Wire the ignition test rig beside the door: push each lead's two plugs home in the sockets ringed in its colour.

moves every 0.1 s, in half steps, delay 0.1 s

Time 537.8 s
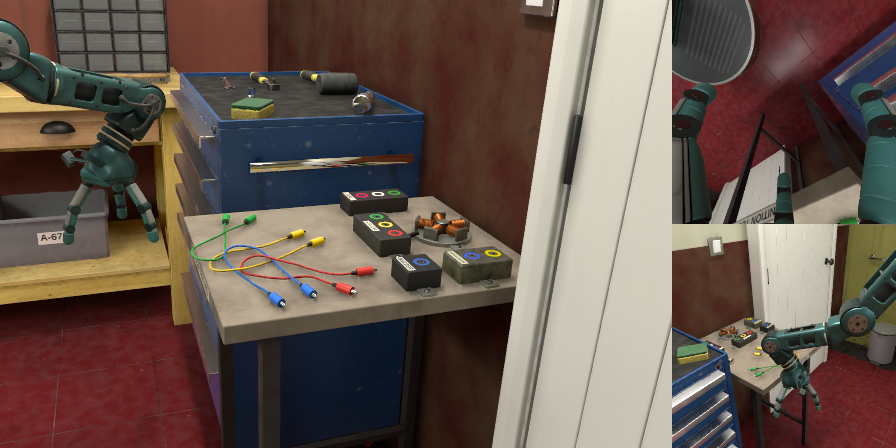C521 R401611530500600500578500563148t500416653i573542653m427542653e372528498

hold
R496500499503504499500t500506500i495497500m505497500
R492502499505512498500t500512500i490494500m510494500
R487502500508520494500t500511500i490494500m510494500
R481500500513526492500t500509500i491495500m509495500
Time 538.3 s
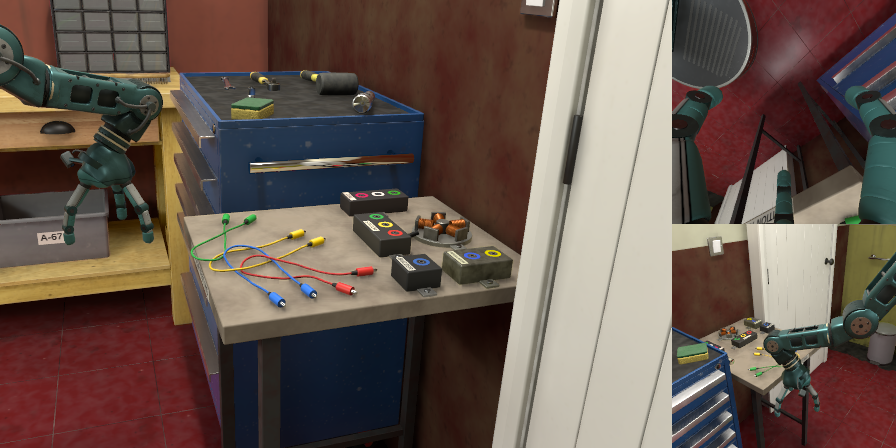C521 R400611530502600503582497558134t500424653i565538653m435538653e370529496

R475496498515530493500t500506500i491495500m509495500
R472492494515532495500t500505500i491495500m509495500
R470486494515532495500t500505500i491495500m509495500
R467480492516532497500t500507500i491495500m509495500
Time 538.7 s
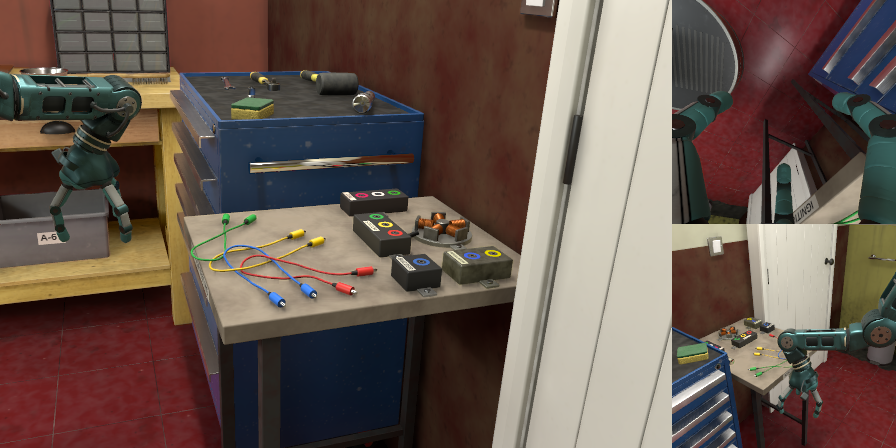C521 R395610530508599511591488540115t500432653i556532653m444532653e361535486

R463472489515532499500t500508500i491495500m509495500
R458466485516530502500t500508500i490494500m510494500
R454460486516530503500t500508500i492495500m508495500
R450454485516530503500t500508500i496498500m504498500
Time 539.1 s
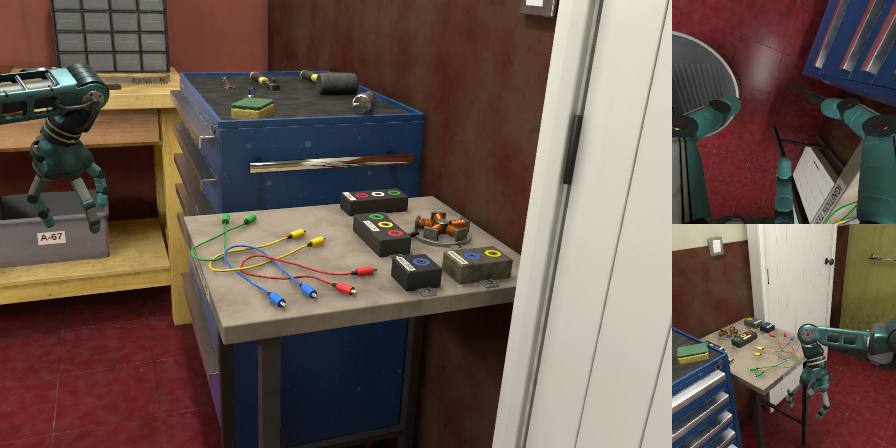C521 R386603528513597521598484512090t500442653i544526653m456526653e349539474

R453452483515528505500t500508500i497498500m503498500
R457454485514524507500t500508500
R464464487511518506500t500503499i492495498m508495498
R474472491508514503500t500514497i479488494m521488494
